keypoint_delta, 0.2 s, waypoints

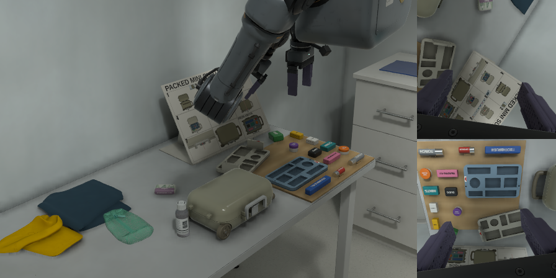R 270 568 1629, 0 100 0, -56 0 -83, 94. L 62 527 1558, -52 80 30, -76 -59 26, 94. Base. Camera 877, -1 41 91, 100 4 0

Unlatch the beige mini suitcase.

R500500500 L528532468532481563464495485 B500500500
